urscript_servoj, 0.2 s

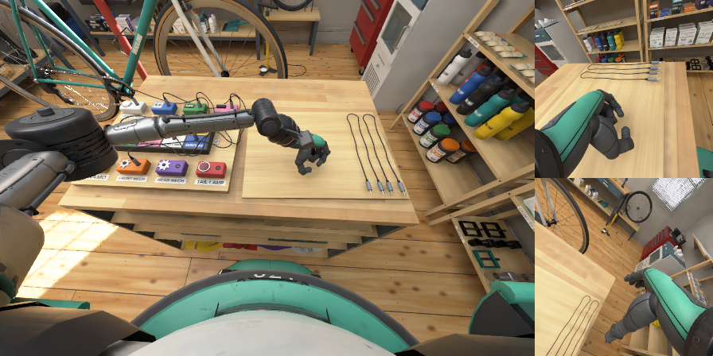R joints 108 50 -59 80 -108 98 -155, 572 -300 426, 0 0 -100, 100 0 0, 96, tips 15 -12 123, 21 106 124, 4 106 125, -13 107 122, -28 104 102. L joints 76 27 -88 101 76 -44 25, 408 -112 41, -30 -22 -93, -60 80 0, 11, tips 17 -29 106, 18 -65 108, 7 -44 74, -10 -40 66, -21 -39 60. Torso joints 252. Base. Head 3 53. Camera 122 4 468, 51 3 -86, 5 -100 -1
servoj([1.8875, 0.8677, -1.0243, 1.4048, -1.8860, 1.7112, -2.7074]) # right
rq_move(0) # right
set_thumb([0.015, -0.012, 0.123]) # right
set_index([0.021, 0.106, 0.124]) # right
set_middle([0.004, 0.106, 0.125]) # right
set_ring([-0.013, 0.107, 0.122]) # right
set_little([-0.028, 0.104, 0.102]) # right
servoj([1.3178, 0.4773, -1.5428, 1.7569, 1.3204, -0.7627, 0.4402]) # left
rq_move(227) # left
set_thumb([0.017, -0.029, 0.106]) # left
set_index([0.018, -0.065, 0.108]) # left
set_middle([0.007, -0.044, 0.074]) # left
set_ring([-0.010, -0.040, 0.066]) # left
set_little([-0.021, -0.039, 0.060]) # left
set_torso([0.252])
set_base([0.000, 0.000, 0.0000])
set_head([0.0507, 0.9197])

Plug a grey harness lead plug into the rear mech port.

servoj([1.8875, 0.8699, -1.0231, 1.4086, -1.8848, 1.7123, -2.7057]) # right
servoj([1.3185, 0.4782, -1.5432, 1.7600, 1.3178, -0.7632, 0.4433]) # left
set_thumb([0.017, -0.028, 0.107]) # left
set_index([0.017, -0.065, 0.108]) # left
set_middle([0.007, -0.044, 0.075]) # left
set_little([-0.021, -0.039, 0.059]) # left
set_base([0.000, -0.048, -0.0016])
